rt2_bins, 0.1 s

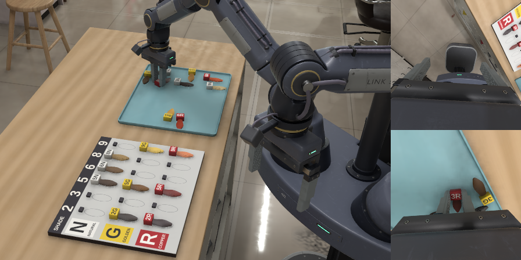R 156 -694 862, 0 0 -100, 22 -98 0, 23. L 432 108 1153, 0 0 -100, 0 -100 0, 110. Camera 952 540 1748, -49 -63 -59, -80 59 3

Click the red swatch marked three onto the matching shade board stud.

0 128 128 134 128 128 128 255 128 128 128 128 128 128 0
